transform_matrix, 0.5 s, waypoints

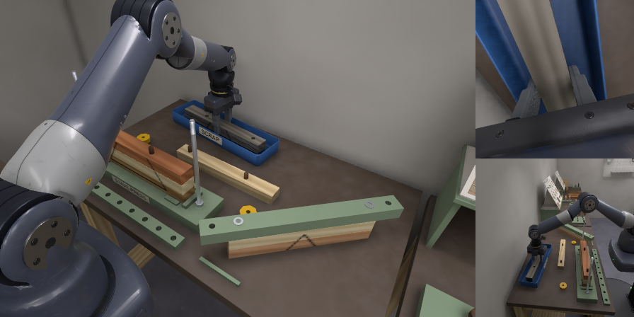R 672 151 834, 1 0 -100, -100 9 -1, 40. Base. Camera 26 -363 1363, 64 45 -62, 58 -81 2
matrix: -0.086 -0.996 0.007 0.672 -0.996 0.086 -0.002 0.151 0.001 -0.007 -1.000 0.834; gripper: 0.040
base: 0.000 0.000 0.000

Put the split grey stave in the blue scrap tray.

matrix: -0.086 -0.996 0.007 0.672 -0.996 0.086 -0.002 0.151 0.001 -0.007 -1.000 0.827; gripper: 0.030
